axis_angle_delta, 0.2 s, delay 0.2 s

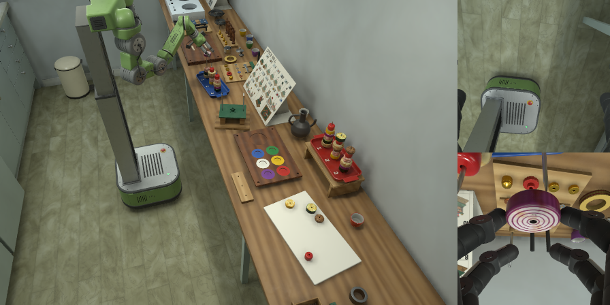R 540 91 1063, 57 7 -82, -12 99 -1, 43, tips 18 -29 147, 18 29 147, -18 22 145, -18 -23 145. L 95 750 1008, 0 0 -100, 100 10 0, 126, tips 18 74 147, 18 -74 147, -18 -74 147, -18 74 147. Base. Camera 110 -1839 2141, 20 68 -71, 96 -28 0

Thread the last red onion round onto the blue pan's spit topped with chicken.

right position: -0.3 0.9 -0.4; rotation: 0.42 -0.21 0.88 0.6; gripper: 2.8; thumb: 0.0 0.5 -0.1; index: 0.0 -0.7 -0.2; middle: 0.0 0.0 0.1; ring: 0.0 0.0 0.0
left position: 0.0 0.0 0.0
base: 0.0 0.0 0.0
